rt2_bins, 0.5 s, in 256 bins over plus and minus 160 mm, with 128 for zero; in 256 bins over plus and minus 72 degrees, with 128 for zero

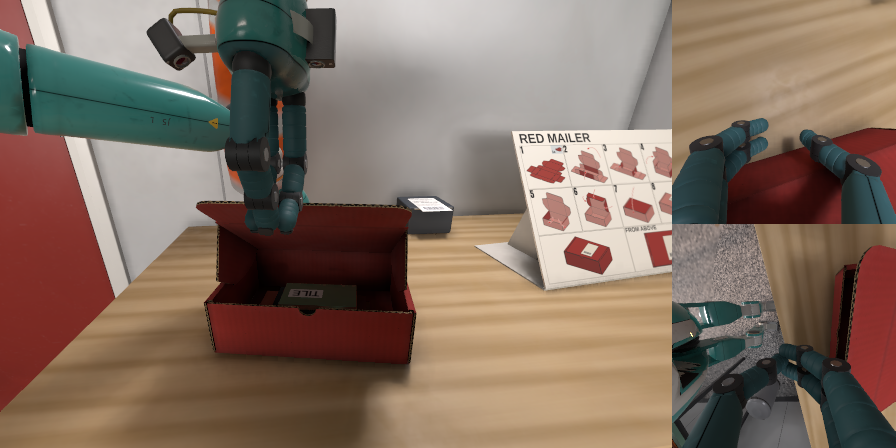R 392 85 226, -22 0 -98, 98 4 -22, 0, tips 0 -4 144, 12 3 146, -12 4 146. L 667 127 62, 34 -23 -91, -23 -96 15, 34, tips 0 26 145, 12 -25 147, -12 -25 147. Base. Camera 199 12 291, 93 11 -35, 12 -99 0

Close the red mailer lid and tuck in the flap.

0 133 130 125 128 128 128 255 128 128 128 128 128 128 128 128 128 128 128 128 128 128 128 186 128 128 128 128 128 128 128 128 128 128 128 128
